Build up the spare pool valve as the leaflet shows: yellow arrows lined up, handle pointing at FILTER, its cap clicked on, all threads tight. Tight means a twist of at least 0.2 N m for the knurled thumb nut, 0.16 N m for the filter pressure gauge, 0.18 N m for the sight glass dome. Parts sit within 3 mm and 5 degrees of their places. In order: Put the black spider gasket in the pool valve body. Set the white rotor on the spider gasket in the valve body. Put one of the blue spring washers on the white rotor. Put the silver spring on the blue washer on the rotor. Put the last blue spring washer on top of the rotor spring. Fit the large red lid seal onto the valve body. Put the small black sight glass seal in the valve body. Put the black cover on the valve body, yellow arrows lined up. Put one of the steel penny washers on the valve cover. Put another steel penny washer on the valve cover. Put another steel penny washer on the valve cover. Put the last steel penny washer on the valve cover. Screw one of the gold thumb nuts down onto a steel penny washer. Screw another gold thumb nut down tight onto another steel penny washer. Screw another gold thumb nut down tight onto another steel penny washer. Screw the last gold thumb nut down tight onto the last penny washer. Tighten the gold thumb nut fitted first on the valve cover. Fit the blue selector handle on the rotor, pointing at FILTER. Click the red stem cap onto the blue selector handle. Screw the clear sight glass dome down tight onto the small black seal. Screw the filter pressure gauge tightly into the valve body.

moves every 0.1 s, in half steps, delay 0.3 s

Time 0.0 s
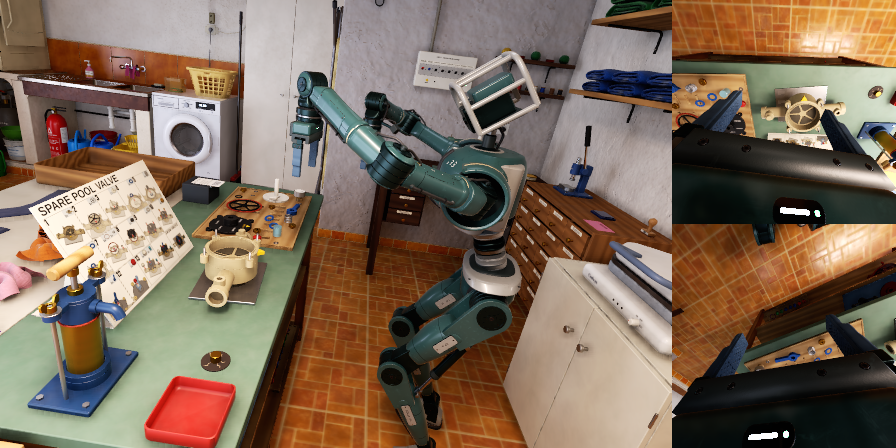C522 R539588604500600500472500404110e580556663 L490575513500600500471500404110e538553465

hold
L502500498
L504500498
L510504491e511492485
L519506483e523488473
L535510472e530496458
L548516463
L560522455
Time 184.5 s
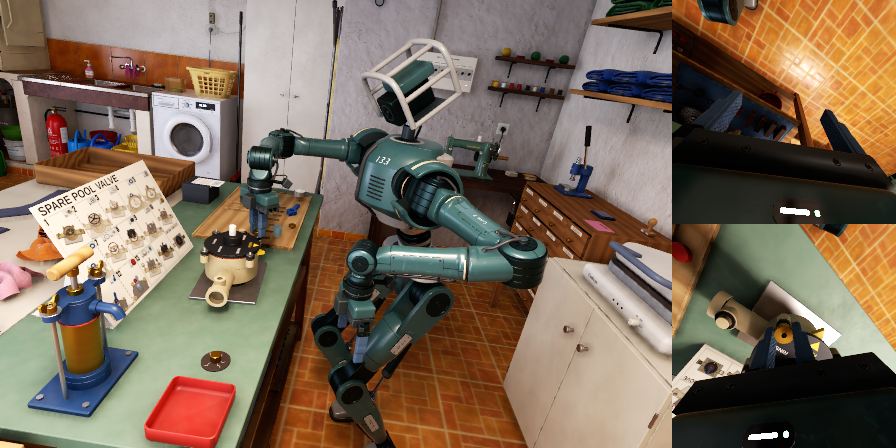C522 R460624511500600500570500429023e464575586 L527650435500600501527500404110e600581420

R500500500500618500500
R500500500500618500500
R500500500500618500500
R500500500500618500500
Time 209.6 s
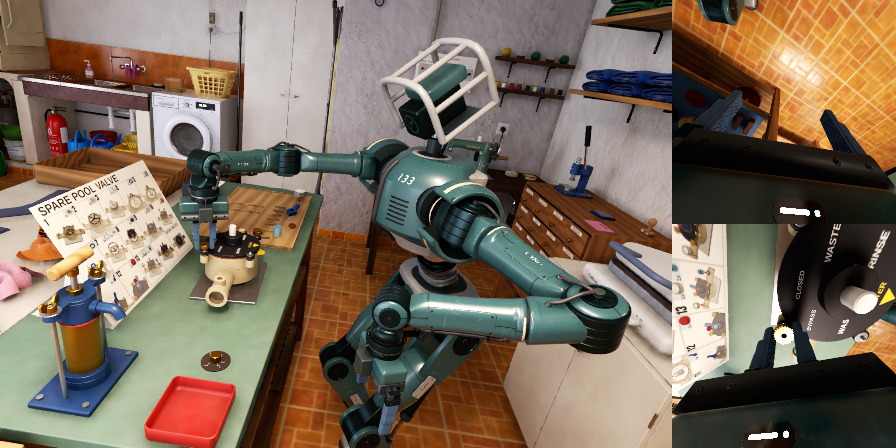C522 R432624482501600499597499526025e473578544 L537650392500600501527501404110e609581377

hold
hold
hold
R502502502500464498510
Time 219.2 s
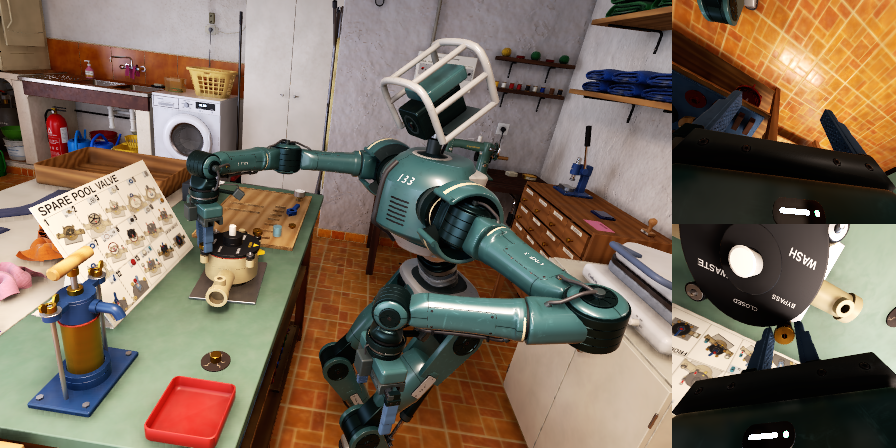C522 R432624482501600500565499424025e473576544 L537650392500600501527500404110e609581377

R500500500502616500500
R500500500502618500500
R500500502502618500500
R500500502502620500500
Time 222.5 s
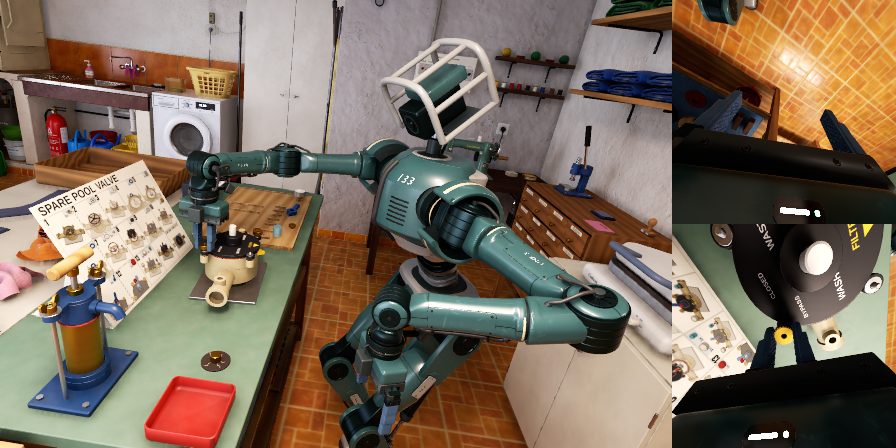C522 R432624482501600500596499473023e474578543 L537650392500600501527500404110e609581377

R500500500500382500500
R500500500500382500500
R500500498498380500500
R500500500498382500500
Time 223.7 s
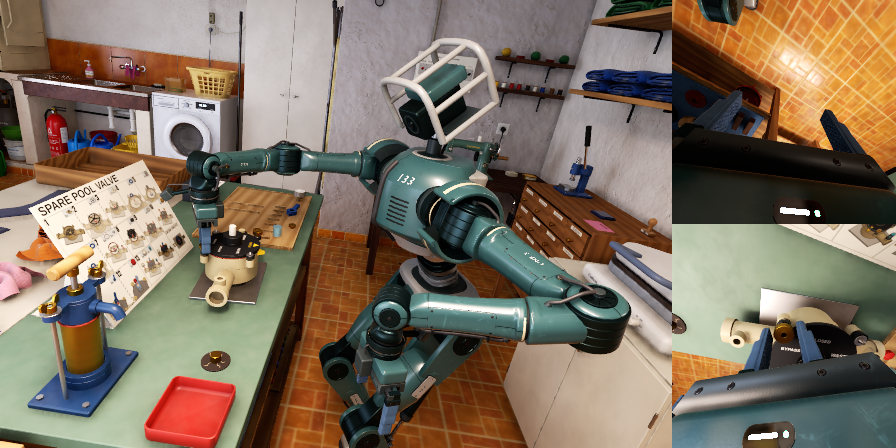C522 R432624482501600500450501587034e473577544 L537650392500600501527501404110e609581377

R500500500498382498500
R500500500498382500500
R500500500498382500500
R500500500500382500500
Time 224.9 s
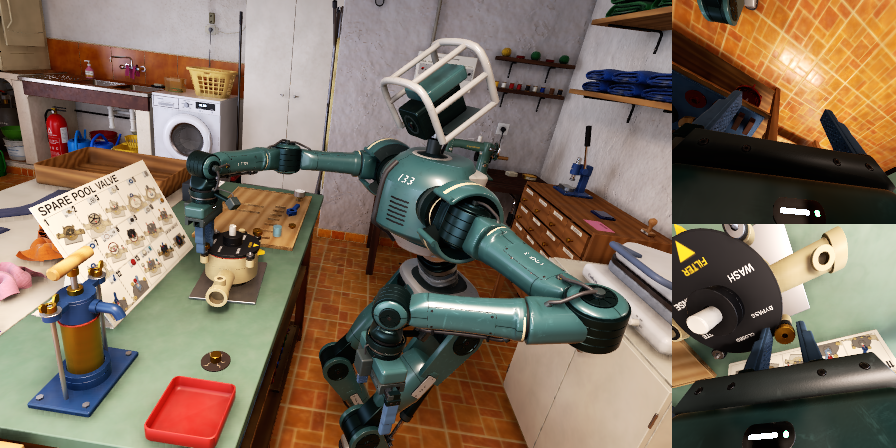C522 R432624482501600500495500400034e473576544 L537650392500600500527500404110e609581377

R500500500500486500500
R500500500500550500500
R498500500502594500500
R498500500502612500500
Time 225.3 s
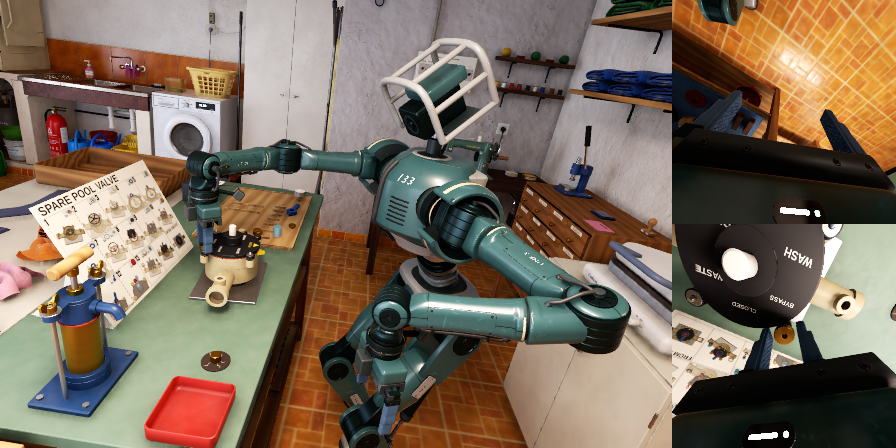C522 R432624482501600500563499422033e473576544 L537650392500600501527500404110e609581377

R498500500502618500500
R498500500502620502500
R498500502502618502500
R498500502502618500500
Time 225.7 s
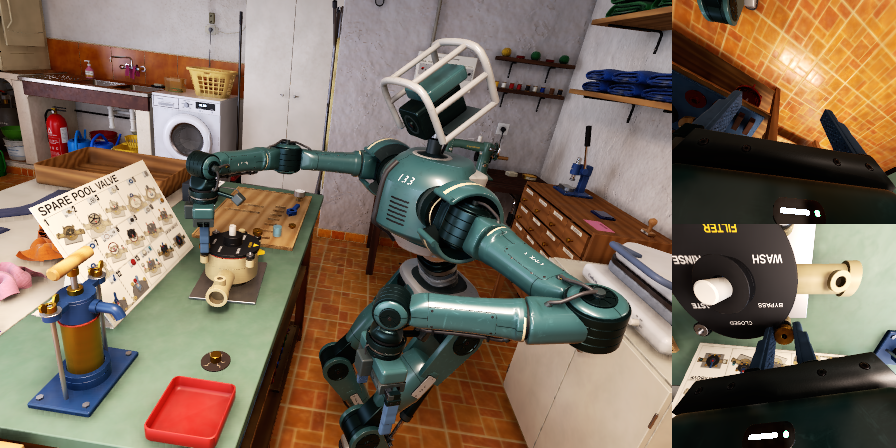C522 R432624482502600500514500401025e474576543 L537650392500600501527500404110e609581377

R498500502502618500500e500508500
R498500502502620500500
R500500502502618500500
R500500502502618500500
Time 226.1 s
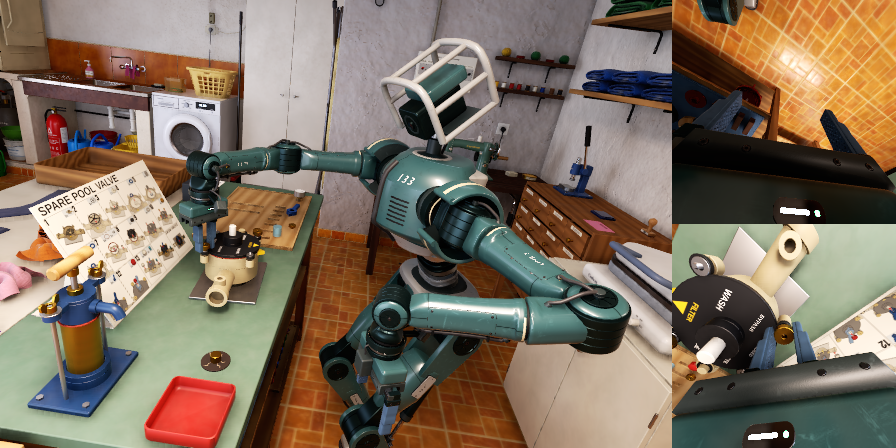C522 R432624482502600500434501425025e473576544 L537650392500600501527501404110e609581377

R500500502502620500500
R500500504502620500500
R500500502502618498500
R502500502502618498500
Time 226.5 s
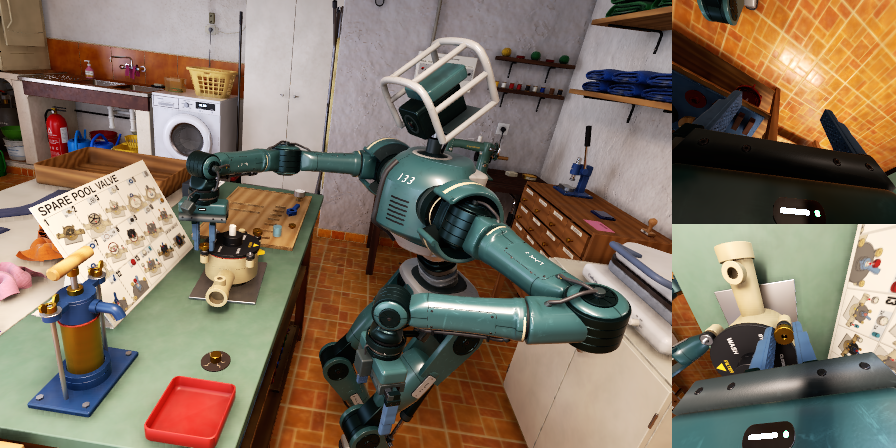C522 R432624482501600499400501500025e473577544 L537650392500600501527501404110e609581377

R502500502502618498500
R502500502502618500500
R502500502502618500500
R502500502502616498500
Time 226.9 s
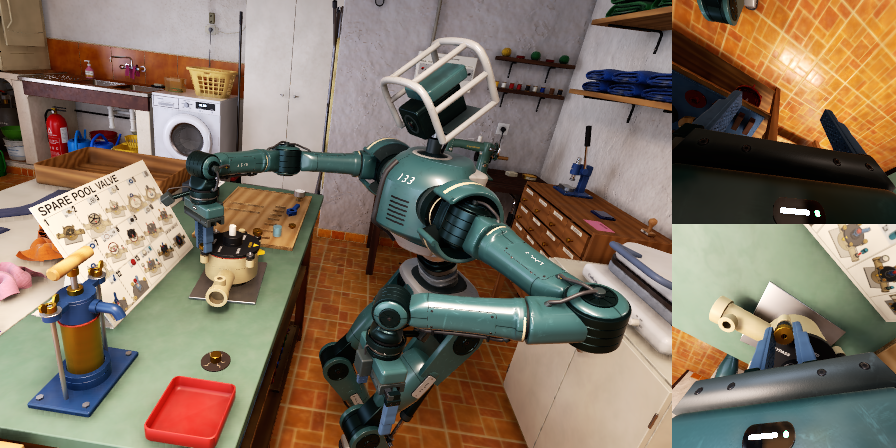C522 R432625482501600499435501576025e473577544 L537650392500600501527501404110e609581377

R502500502502618498500
R502500500502618498500
R502500500502618500500
R502500500502618500500
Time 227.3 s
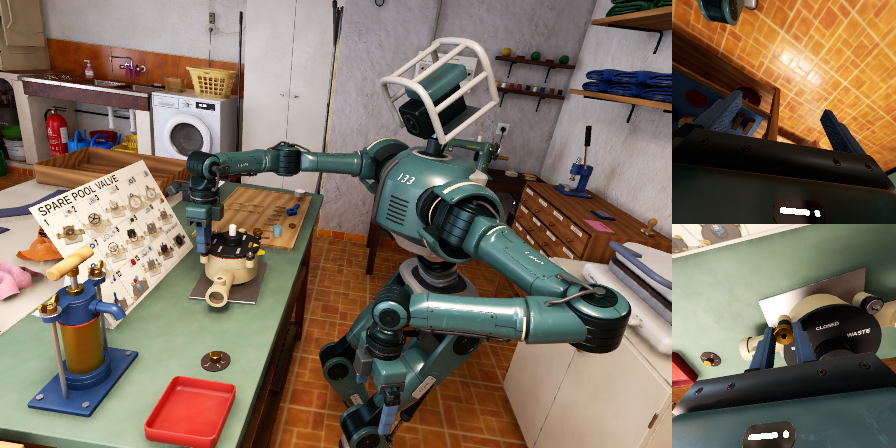C522 R432625482501600499515500599025e473578544 L537650392500600501527500404110e609581377

R502500500502618498500
R502500500502616498500
R502500500502602498500
R502500498502586500500
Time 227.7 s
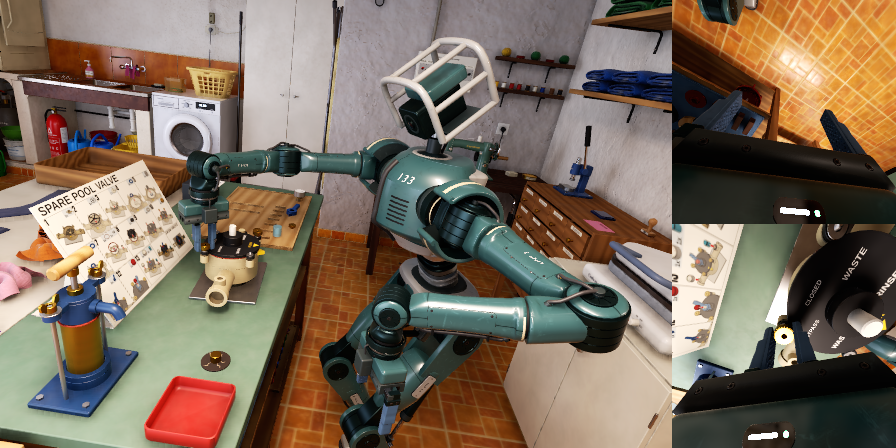C522 R432625482501600500590499543025e473578544 L537650392500600501527500404110e609581377

R500500498500552500500
hold
hold
hold
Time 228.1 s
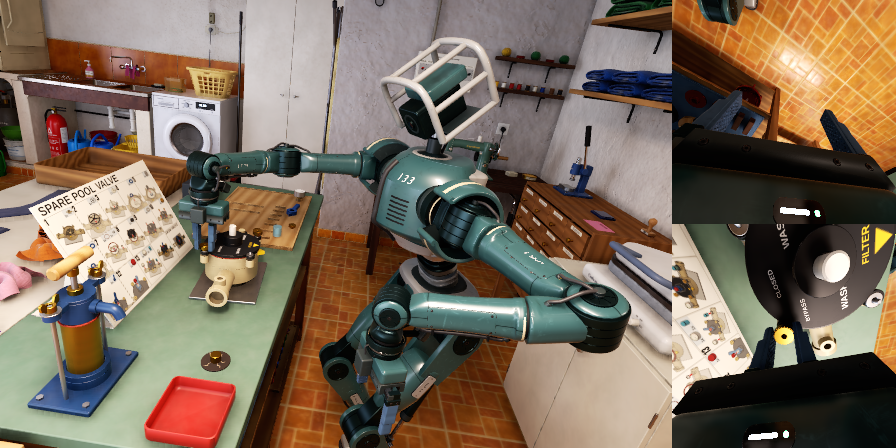C522 R432625482501600500598499482025e474578544 L537650392500600500527500404110e609581377

R500500498500464500510
R500500498500426498509
R500500500498398498500
R500500502498386500500
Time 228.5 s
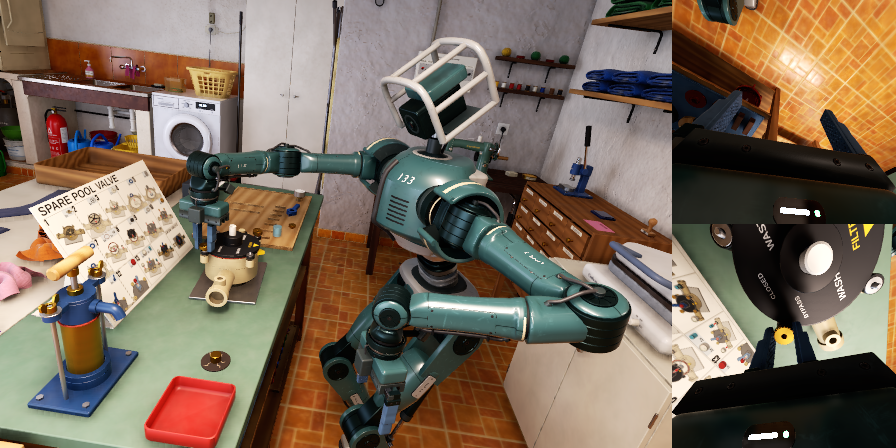C522 R432625482501600500596499473025e474579543 L537650392500600500527500404110e609581377

R500500502498380500500
R500500500498380500500
R500500498498380500500
R500500500500380500500
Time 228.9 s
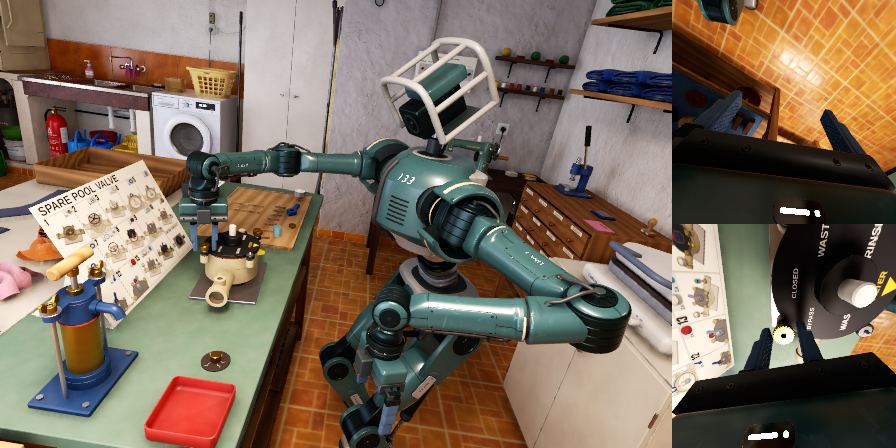C522 R432625482502600500593498538034e474578544 L537650392500600501527500404110e609581377

R500500500500380500500
R500500500498380500500
R498498500498380500500
R498498500498382500500
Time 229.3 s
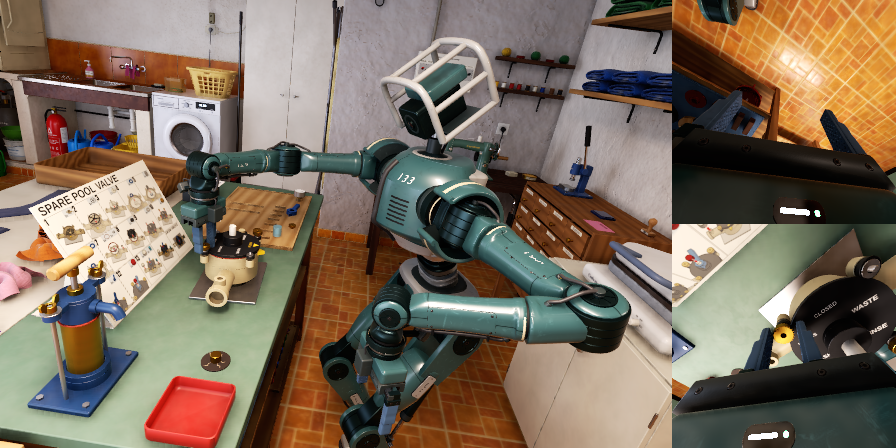C522 R432625482502600500531499595034e474577543 L537650392500600501527500404110e609581377

R500500500498380500500
R500502500498380500500
R500500500498380500500
R500500500498378500500
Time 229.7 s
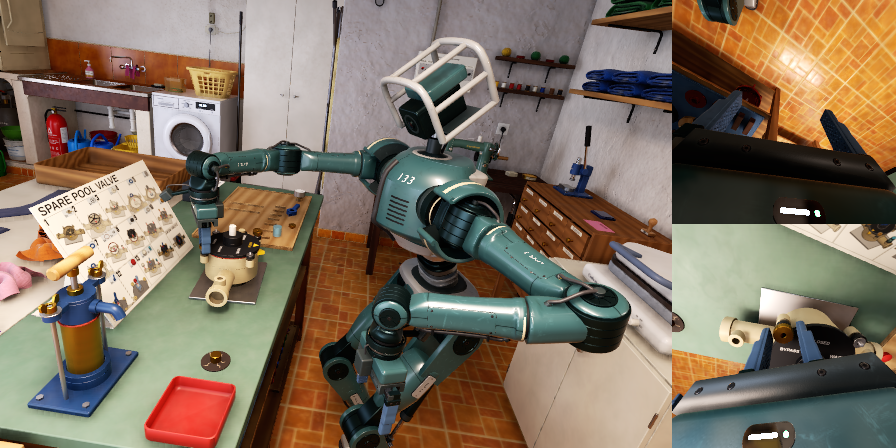C522 R432624482502600500448501585034e474577543 L537650392500600501527500404110e609581377

R500500500500380500500
R500500500500382500500
R500500500498382500500
R500500500498380500500
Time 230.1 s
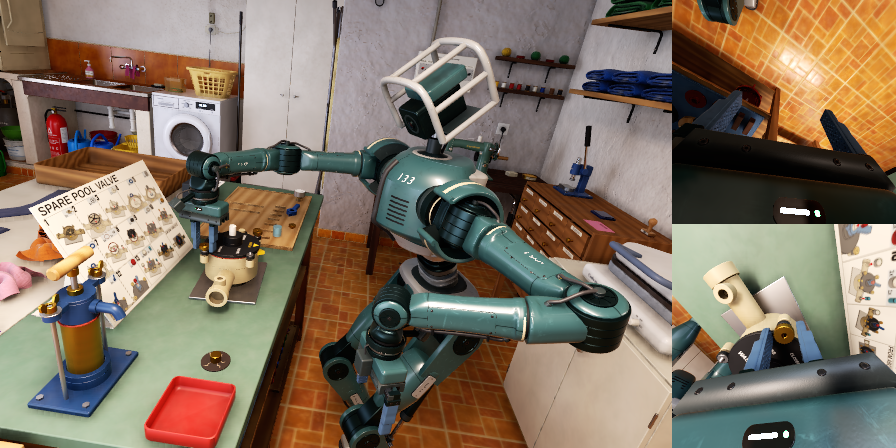C522 R432625482501600500401501514034e473576544 L537650392500600501527501404110e609581377

R500500502500378500500
R500500500500380500500
R500500500500380500500
R500500500498384500500
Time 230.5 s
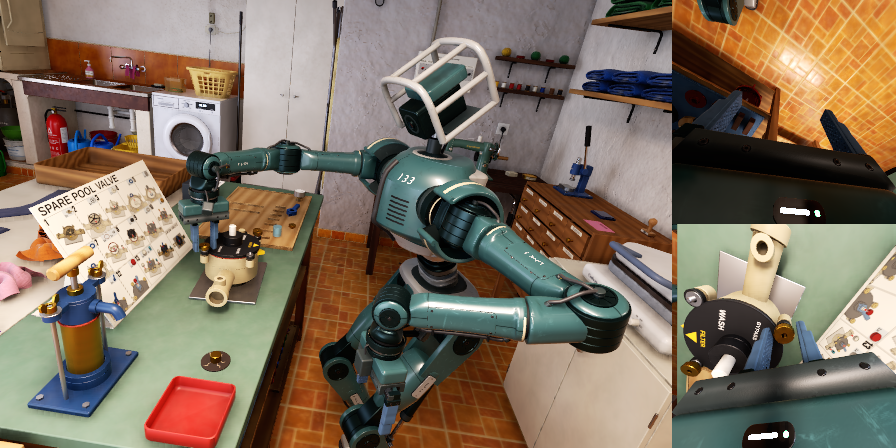C522 R432625482501600500425501434034e473576544 L537650392500600501527500404110e609581377

R500500500498396498500
R500500500500418498480
R500500500500484500500
R500500500500550502500
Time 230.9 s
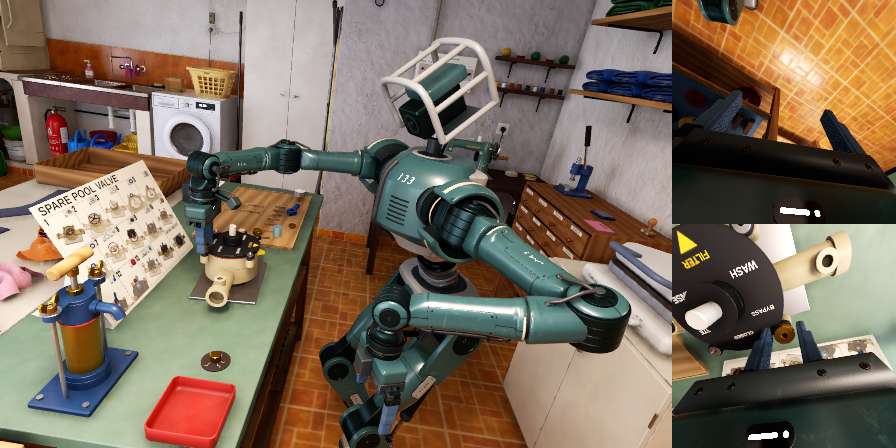C522 R432625482501600500501500400034e473576544 L537650392500600501527500404110e609581377

R500500500502596500500
R500500500502612500500
R500500500502618500500
R500500502502618500500
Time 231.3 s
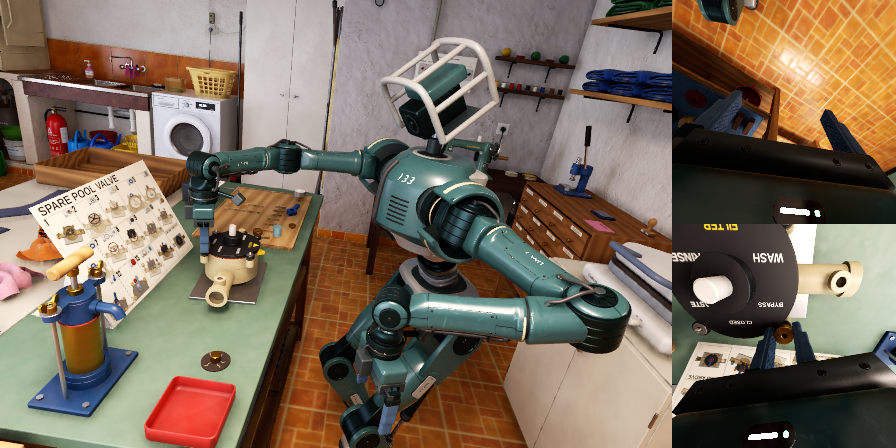C522 R432625482501600500518500402024e473576544 L537650392500600501527501404110e609581377

R500500502502618500500e500510500
R500500502502618500500
R500500502502618500500
R500500502502620500500
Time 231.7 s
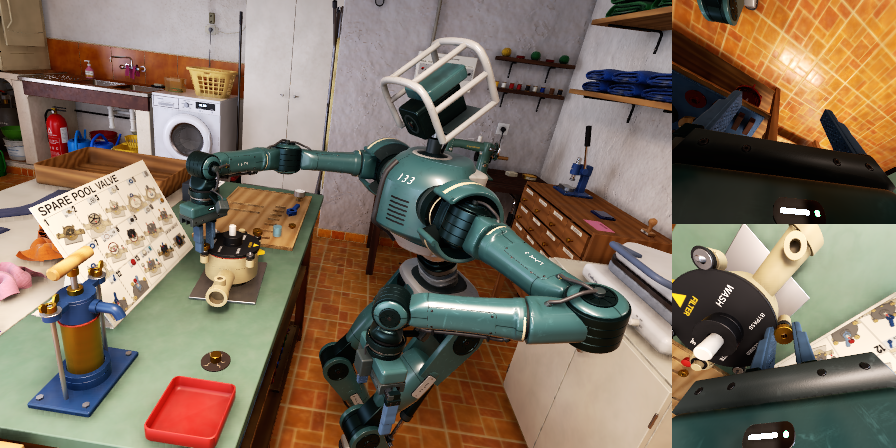C522 R432625482502600500439501421023e473576544 L537650392500600501527501404110e609581377

R500500502502620500500
R500500502502620498500
R500500502502618498500
R502500502502620498500
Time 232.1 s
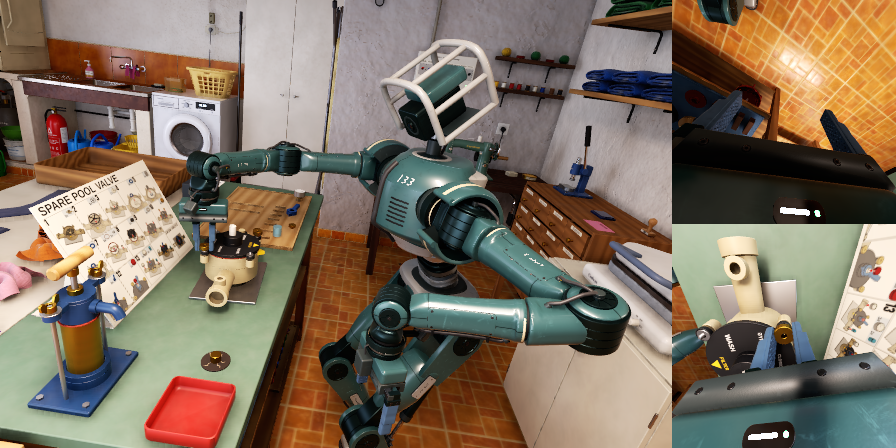C522 R432625482501600499400501494023e473577544 L537650392500600500527500404110e610582377

R502500502502620498500
R502500502502618498500
R502500502502618498500
R502500502502620500500
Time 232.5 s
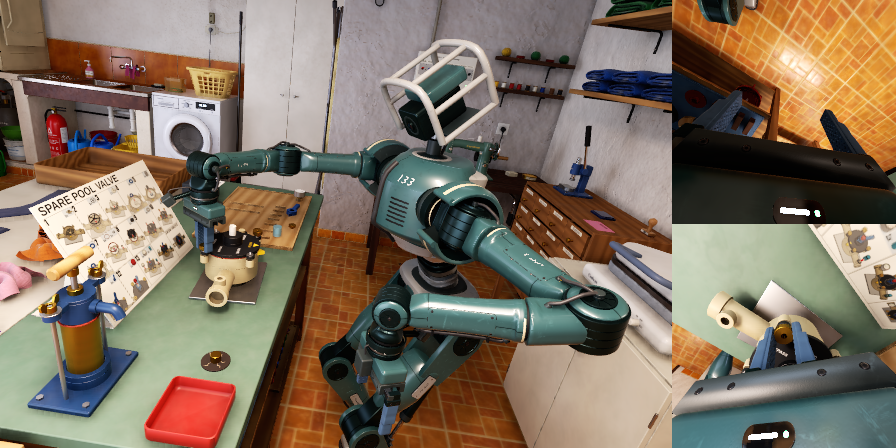C522 R432625482501600499430501572023e473577544 L537650392500600501527501404110e610582377

R502500502502618500500
R502500500502618498500
R502500500502606498500
R502500500502588498500
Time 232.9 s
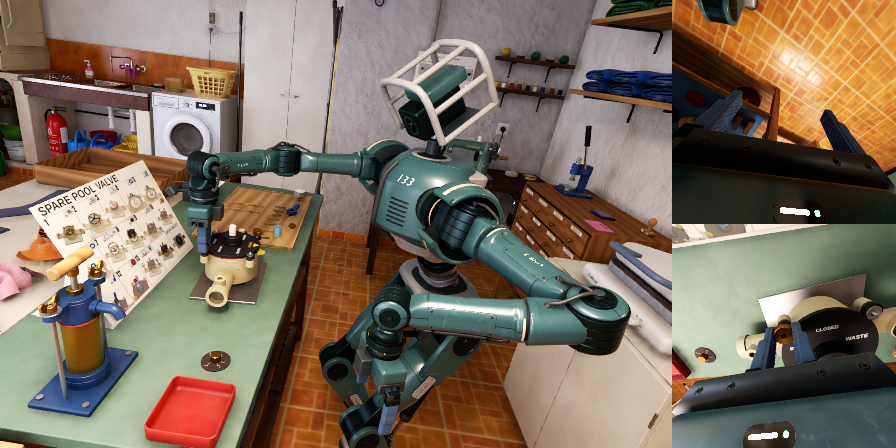C522 R432625482501600499509501600023e473578544 L537650392500600501527501404110e609582377

R502500500502552498500
hold
hold
R502500500500502500500
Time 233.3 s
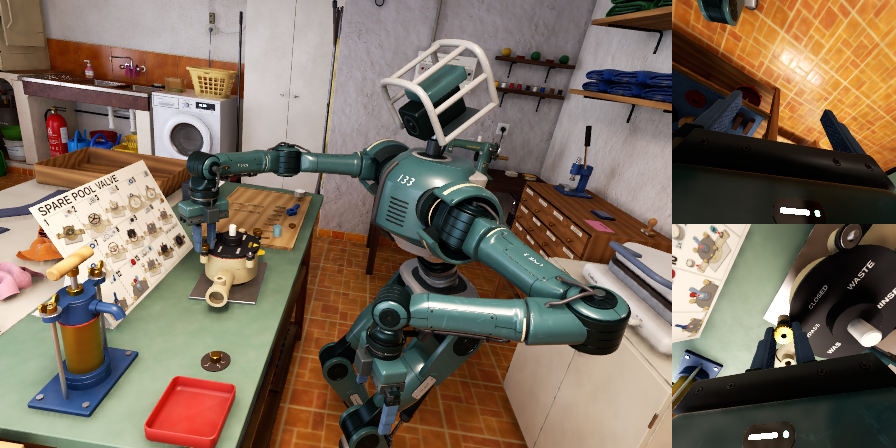C522 R432625482501600500574499567023e473578544 L537650392500600501527500404110e609582377

hold
hold
R502500500500526500500
R502500500502552500500
R502500500502564500500
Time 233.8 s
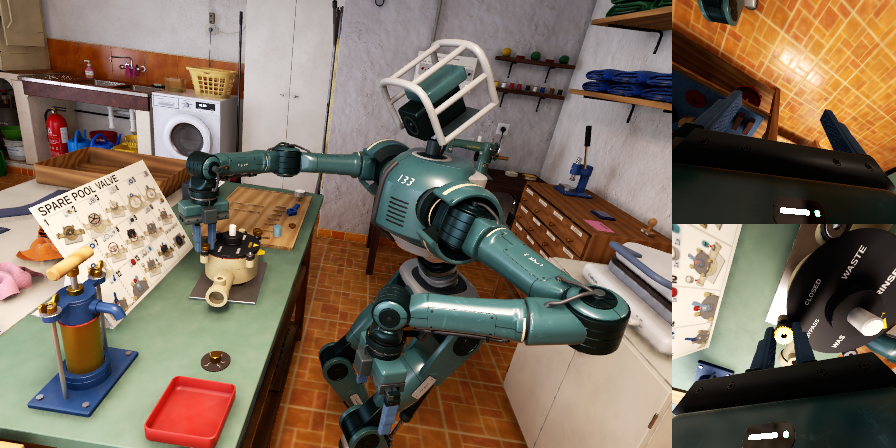C522 R432625482501600500579499561023e473578544 L537650392500600501527500404110e609582377

R502500500500562500500
R502500500500542500500
hold
hold
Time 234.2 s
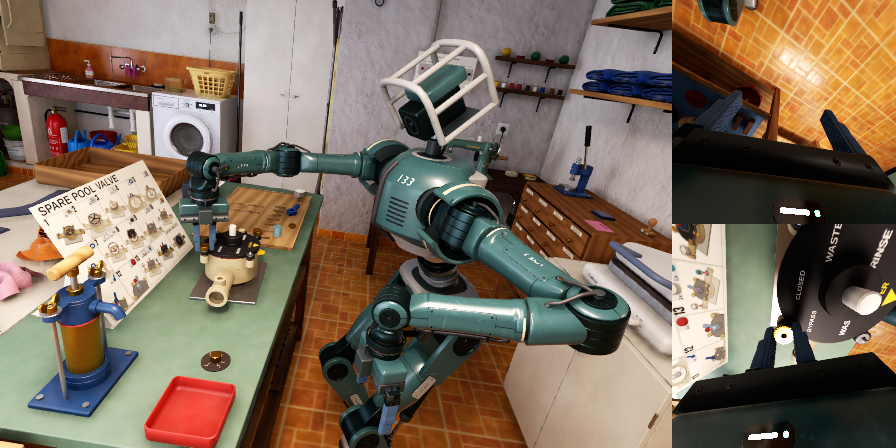C522 R432625482501600500595499531023e474578543 L537650392500600501527500404110e609582377

hold
R502500502500504498511
hold
hold
hold
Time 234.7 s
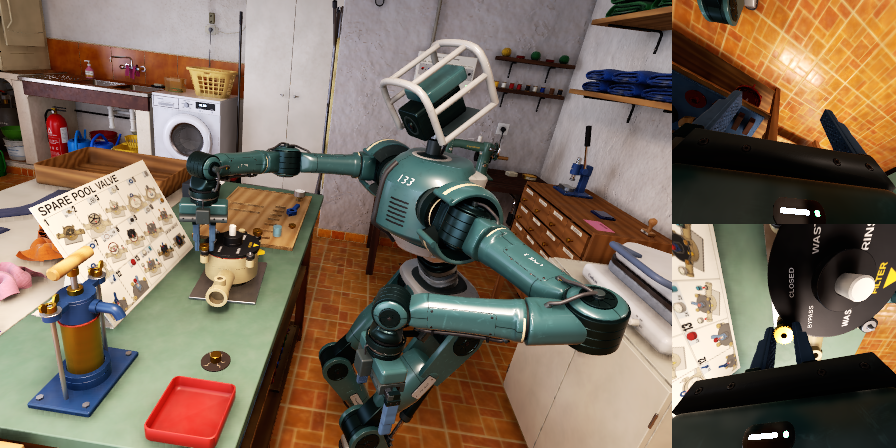C522 R432625482501600500598499520024e474578544 L537650392500600501527500404110e609582377

R498498500500500500500
R500494500
R500480498
R500462500
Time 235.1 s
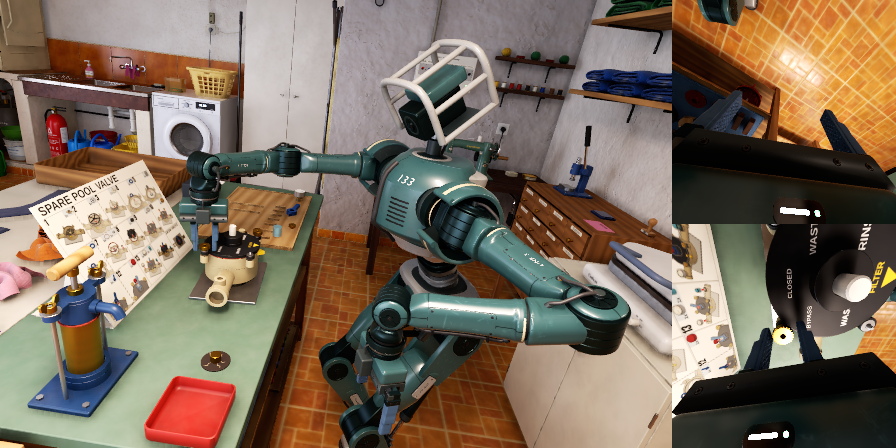C522 R432625482502600500598498519035e474578544 L537650392500600501527500404110e609582377

R500446500
R500438504500498500500
R507442516500494500500
R516454535500486500500
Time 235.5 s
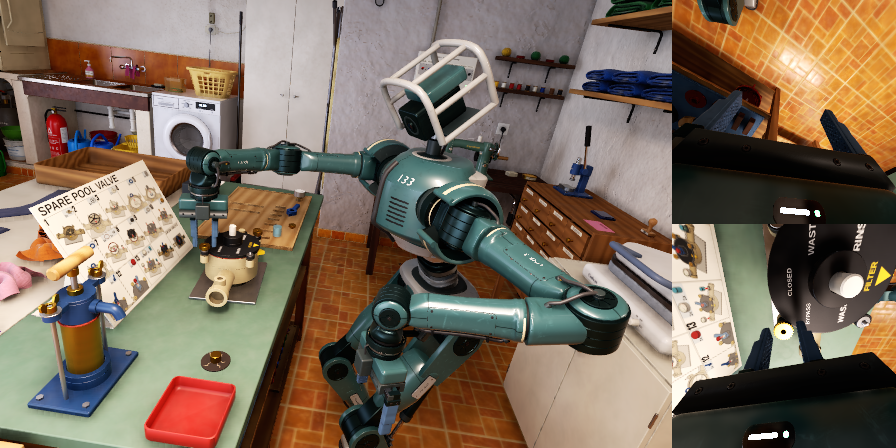C522 R432621482502600500598498519035e474576543 L537650392500600501527500404110e609582377

R523470561500476500500
R532486586500468500500e489496605
R539498600500462500500e498492622
R544502608500458498500e508488624
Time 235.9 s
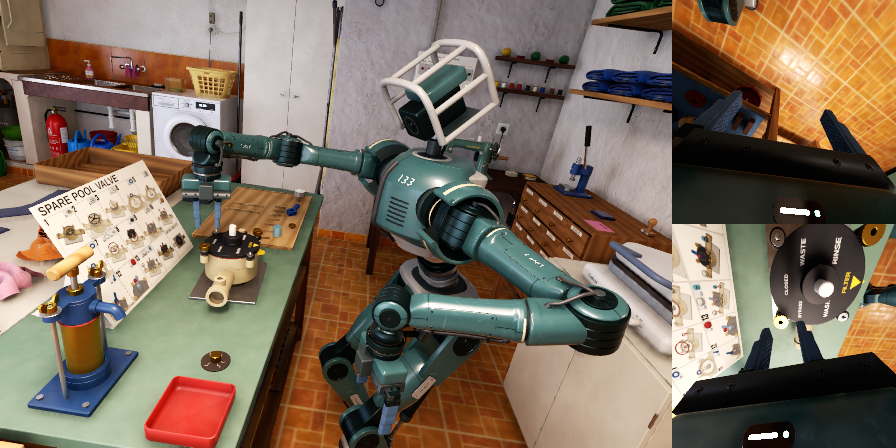C522 R434609485501600500597499524035e473571547 L537650392500600501527501404110e609582377

R546502610500456498500
R546502612500456498500
R546510612500456498500
R546518612500456498500
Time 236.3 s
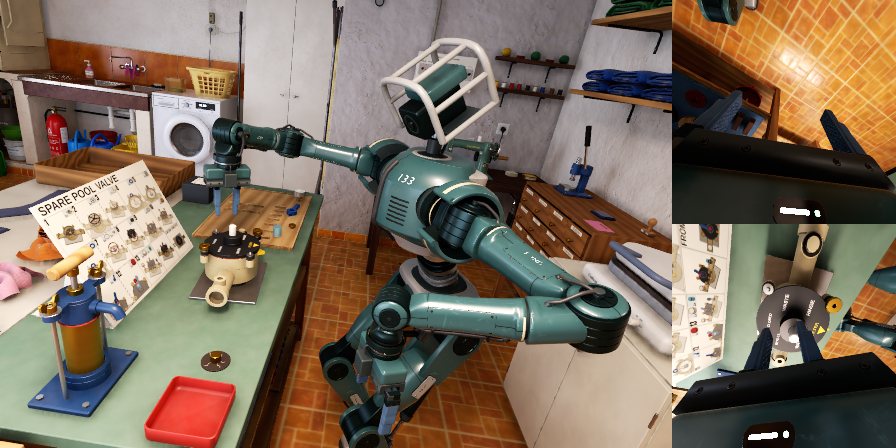C522 R442607505500600500588500548035e473569571 L537650393500600501527501404110e609581377

R546530610500456500500
R546542612500456500500
R544550610502456498500
R544554610502456498500
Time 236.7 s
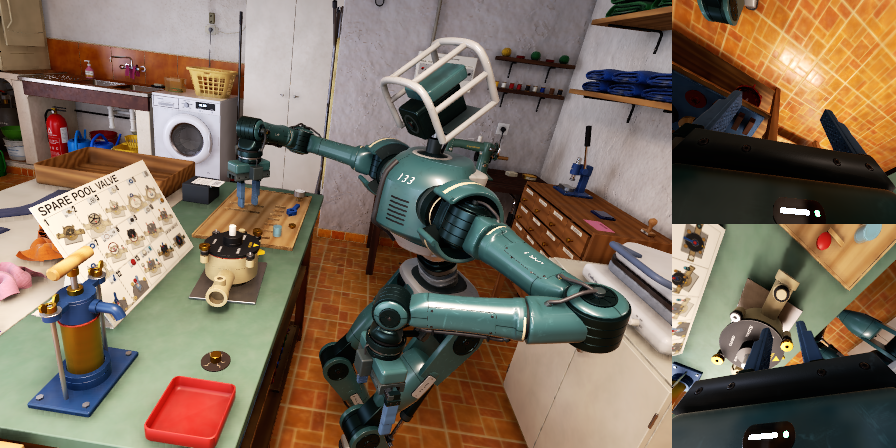C522 R451609528500600499568500573035e481572595 L537650392500600501527501404110e609581377

R544554608500456500500
R544554610500456500500
R544554610500456500500
R544554608500458500500
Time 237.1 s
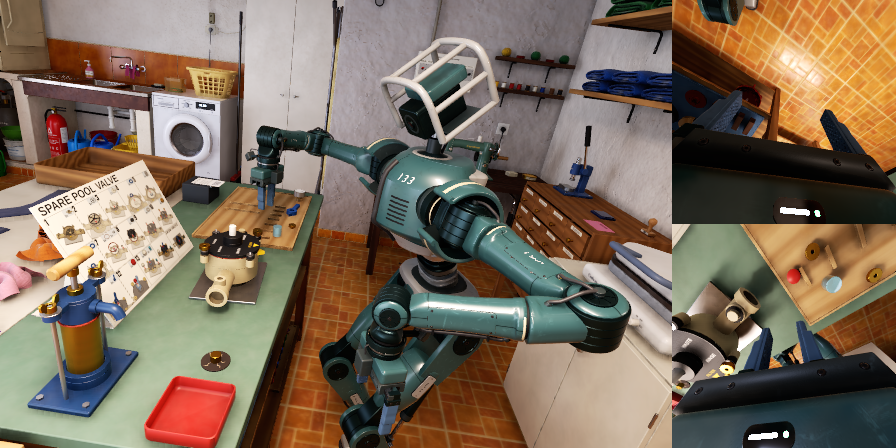C522 R461619551500600500542500591035e496577616 L537650392500600501527501404110e609581377

R543552604500458500500
R541552600500460500500
R532548580500468500500
R523540557500476500500e555492513
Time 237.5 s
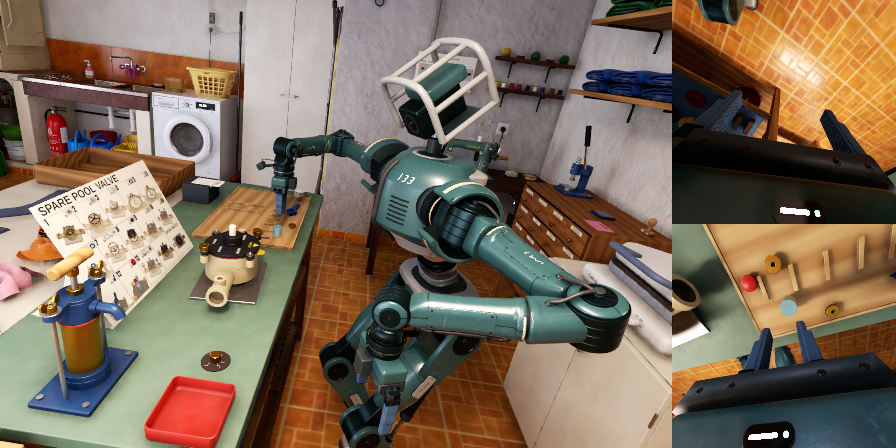C522 R470630574500600500511500599035e519578631 L537650392500600501527501404110e609581377

R514528533500486500500e534500508
R505516516500494502500
hold
R500502500
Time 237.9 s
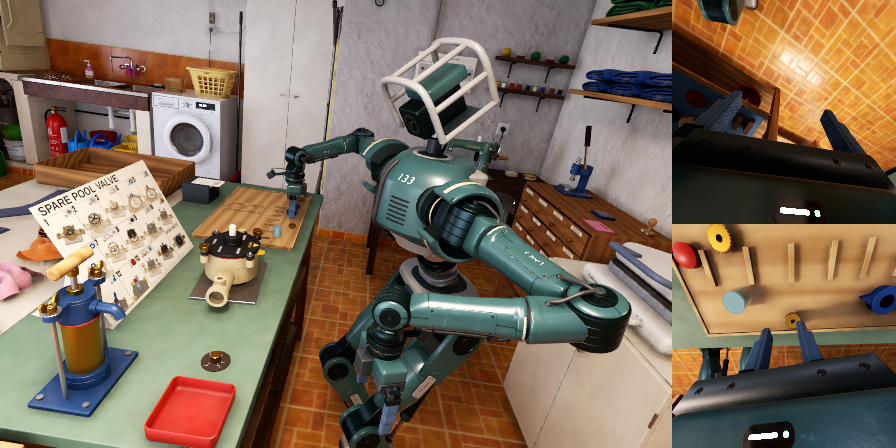C522 R478640591500600500487500599035e537575636 L537650392500600501527501404110e609581377

hold
hold
R500506500
R500514502
R500524502
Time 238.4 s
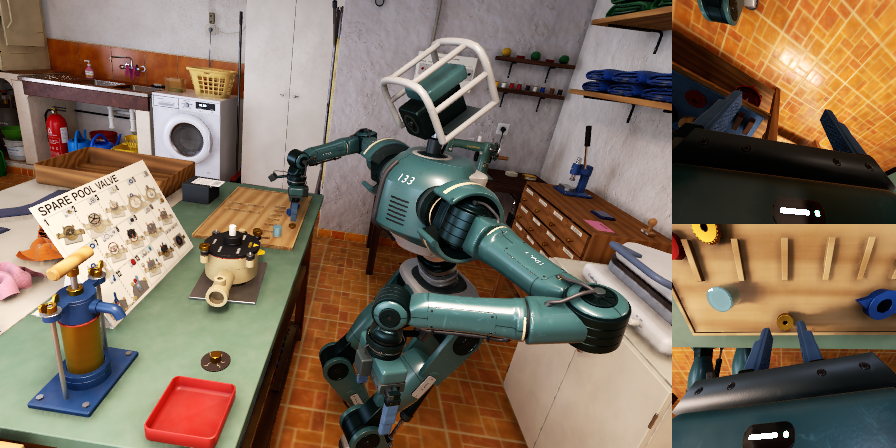C522 R478643593499600500485500599035e539575636 L537650392500600501527500404110e609581377

R500532502502500498500
R500534502
R500530502500500500500
R502522500
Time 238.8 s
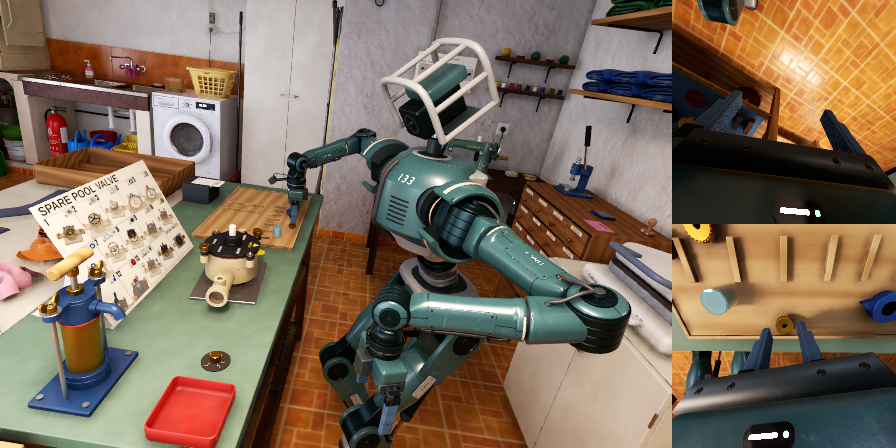C522 R478646593499600500485500599035e539575636 L537650392500600501527500404110e609581377

R500512500
hold
hold
R500500500500500500478
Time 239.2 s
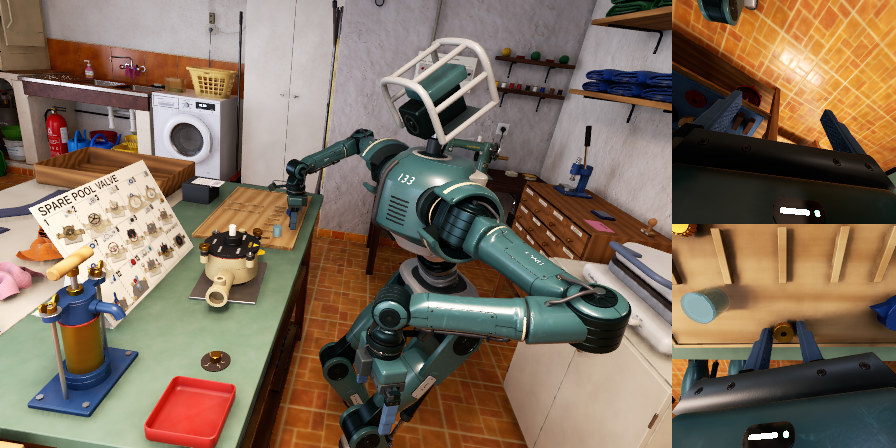C522 R479652594500600500485500599035e537575636 L537650392500600501527500404110e609581377

hold
hold
hold
hold
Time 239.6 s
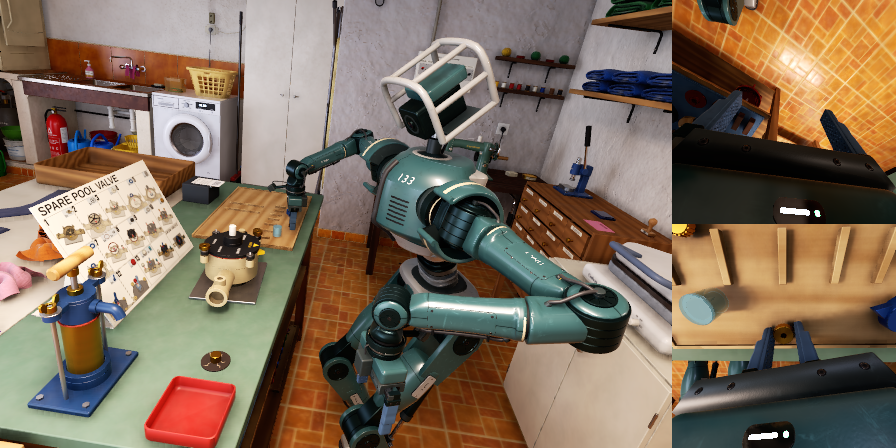C522 R478652594500600500485500599025e536575636 L537650392500600501527500404110e609581377

hold
R500496500
R500490500
R500474500
R500456500
R500436498
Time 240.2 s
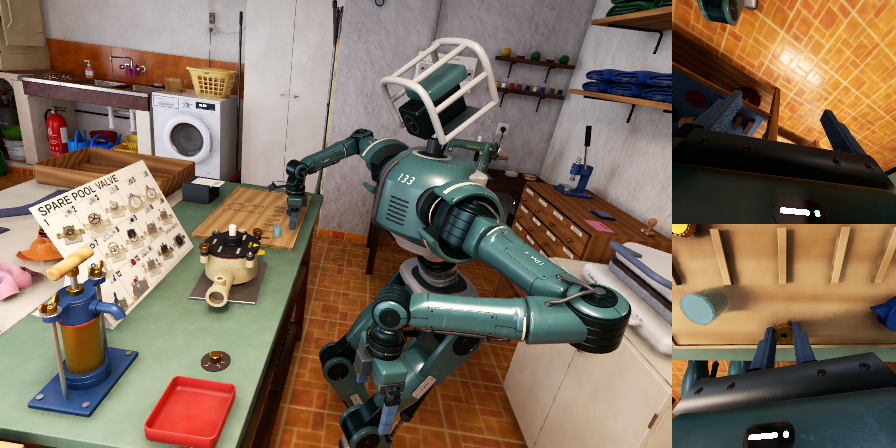C522 R478651594500600500485500599023e537575636 L537650392500600501527500404110e609581377

R498426496500496500500
R493420490500486500500
R489420481500476500500
R478422463500456500500
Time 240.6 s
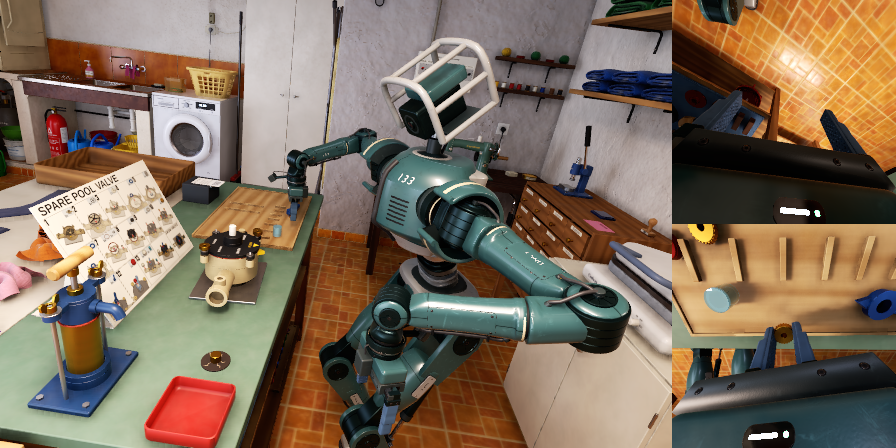C522 R478641593500600500484500599023e539574636 L537650392500600501527500404110e609581377

R471428449500438498500
R465444440502426498500
R465462436500422500500
R465480434500420500500
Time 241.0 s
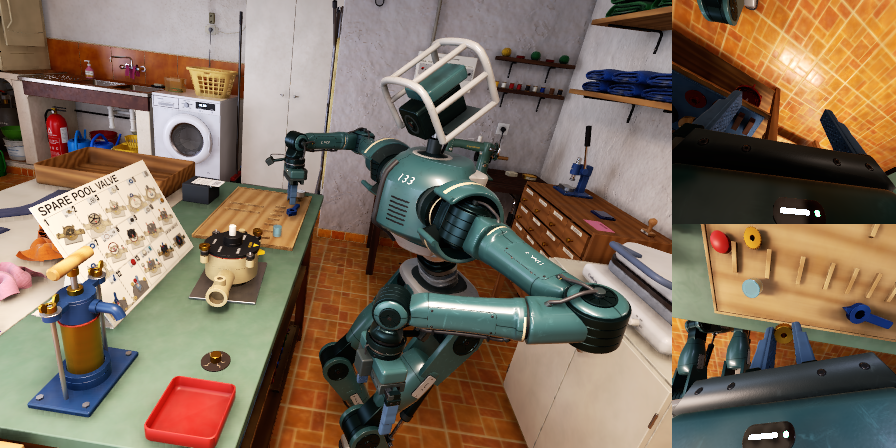C522 R475624588499600500461500592023e535575636 L537650392500600500527500404110e609581377

R465492434500420500500e426502466 Le500500498
R463498434500418500500
R463500434498420500500
R465502434498420500500
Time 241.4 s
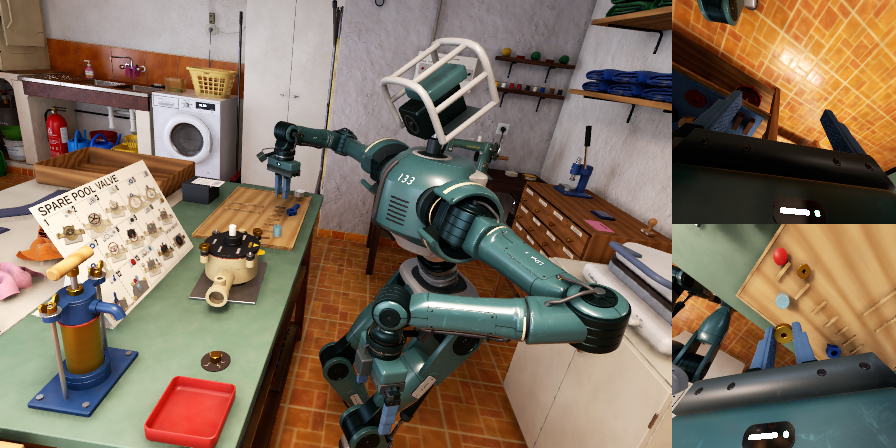C522 R468617574500600500417500556023e518577631 L537650392500600500527500404110e609581377

R465500434498418500500
R465500434500418502500
R465500434500420502500
R465500434498418500500e447496445
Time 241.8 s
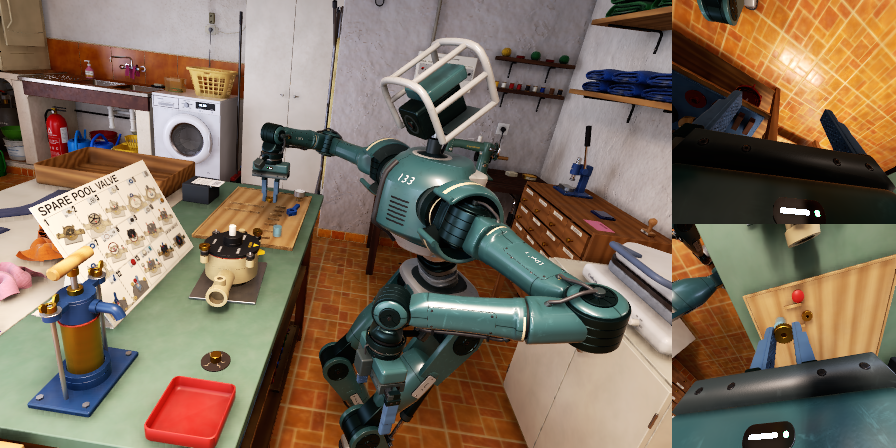C522 R460617561501600500400501501023e503577622 L537650392500600500527500404110e609581377

R463500434498418500500
R463500434498420500500
R465500434500420500500
R465500434500418502500
